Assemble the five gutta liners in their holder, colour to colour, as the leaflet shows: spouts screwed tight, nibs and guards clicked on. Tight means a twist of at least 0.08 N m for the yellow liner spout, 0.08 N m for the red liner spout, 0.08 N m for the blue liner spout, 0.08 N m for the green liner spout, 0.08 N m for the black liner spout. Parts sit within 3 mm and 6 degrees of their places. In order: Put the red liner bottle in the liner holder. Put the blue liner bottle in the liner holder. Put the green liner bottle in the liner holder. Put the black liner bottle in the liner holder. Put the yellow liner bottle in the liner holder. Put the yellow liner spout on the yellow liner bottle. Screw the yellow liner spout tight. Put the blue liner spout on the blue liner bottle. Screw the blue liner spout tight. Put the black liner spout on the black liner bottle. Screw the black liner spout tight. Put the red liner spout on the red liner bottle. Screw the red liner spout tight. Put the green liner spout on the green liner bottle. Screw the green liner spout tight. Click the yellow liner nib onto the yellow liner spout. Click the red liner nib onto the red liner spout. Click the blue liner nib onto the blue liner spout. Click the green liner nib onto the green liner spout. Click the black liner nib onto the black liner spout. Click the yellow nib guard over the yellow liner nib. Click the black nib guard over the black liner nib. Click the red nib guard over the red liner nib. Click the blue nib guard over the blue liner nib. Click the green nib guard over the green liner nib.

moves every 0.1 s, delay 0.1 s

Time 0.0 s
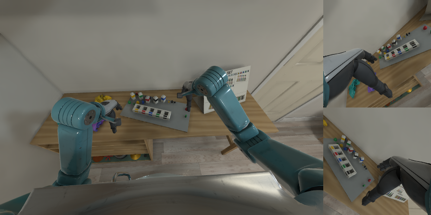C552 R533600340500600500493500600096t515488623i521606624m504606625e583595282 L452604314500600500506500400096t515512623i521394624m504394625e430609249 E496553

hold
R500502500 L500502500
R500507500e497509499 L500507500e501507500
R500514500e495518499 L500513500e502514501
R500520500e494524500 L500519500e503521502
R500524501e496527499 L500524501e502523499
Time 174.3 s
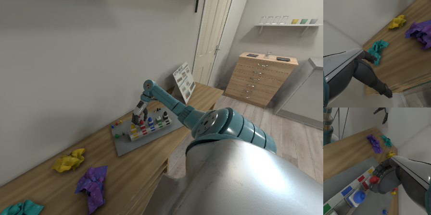C537 R471620369500600500437500422030t515524624i524569625m507570625e534584344 L415614227505600497587494450096t515512623i521394624m504394625e458616174 E440538

Rt500504499i500498499m500498499e502493504
R500500500501501500500t500510497i499497498m499497498
R500500500500503500500t501517494i498495497m499495496
R500500500500506500500t501517495i499492498m499492497
R500501500500521500500
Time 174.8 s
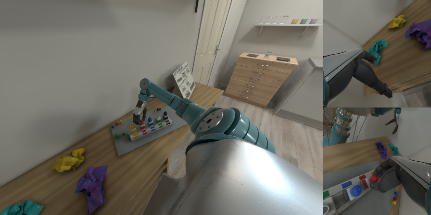C537 R471619369500600500449500414018t515531623i523564625m506565625e533579347 L415614227505600497587494450096t515512623i521394624m504394625e458616174 E440538

R501501500500539500500
R501500499500550500500
R501500499500553500500
R500500499500554501500
R500500499500554501500
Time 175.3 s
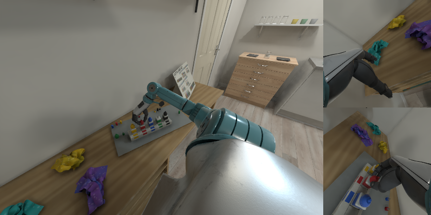C537 R471619369501600500407501464017t515531624i524563625m506564625e550583342 L415613227505600497587494450096t515512623i521394624m504394625e458616174 E440538

R500500499500554501500e518513482
R499500499500554501500
R499500499500554500500
R499500500500554500500e477528485
R499500500500554500500
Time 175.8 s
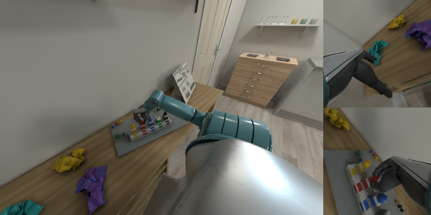C537 R471620369501600500417500556017t515532624i524563625m506565625e557590334 L415614228505600497587494450096t515512623i521394624m504394625e458616174 E440538

R499501500500554500500
R499500500500554499500
R499500499500554499500e442518485
R498500499500545499500e441519476
R498500499500531499500e442520462
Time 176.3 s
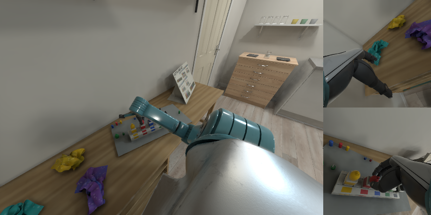C537 R471619369499600500489500599017t515532624i524564625m506565625e536602327 L415613227505600497587494450096t515512623i521394624m504394625e458616174 E440538

R499501498499516499500e457515465
R500501497499506498500
R500501499
hold
hold
